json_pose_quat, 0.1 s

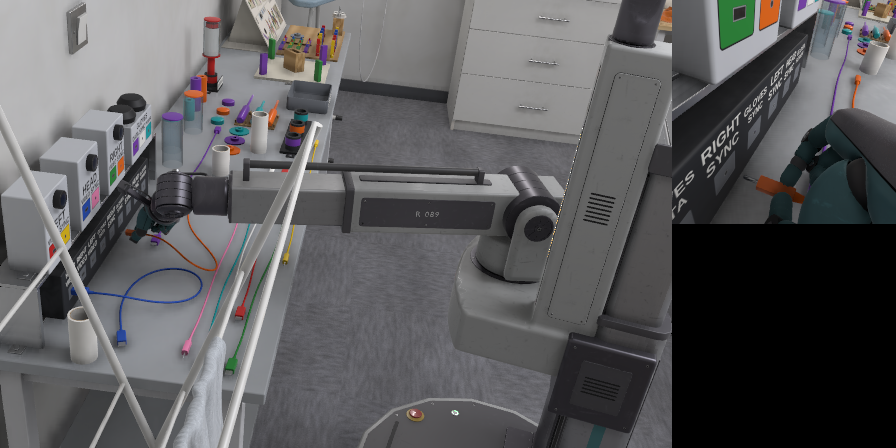R 799 181 35, 47 11 -88, 24 -97 1, 0, tips 18 37 105, 20 57 104, 7 33 70, -8 28 64, -17 31 56. Base. Camera 61 1417 874, 22 -85 -48, -95 -30 10
{"arm": {"position": [0.799, 0.181, 0.035], "rotation": [0.027, -0.962, -0.117, -0.246], "gripper": 0.000, "thumb": [0.018, 0.037, 0.105], "index": [0.020, 0.057, 0.104], "middle": [0.007, 0.033, 0.070], "ring": [-0.008, 0.028, 0.064], "little": [-0.017, 0.031, 0.056]}, "base": [0.000, 0.000, 0.000]}

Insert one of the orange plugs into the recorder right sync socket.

{"arm": {"position": [0.802, 0.182, 0.033], "rotation": [0.028, -0.961, -0.118, -0.247], "thumb": [0.020, 0.051, 0.096], "index": [0.023, 0.043, 0.094], "ring": [-0.008, 0.028, 0.063]}}
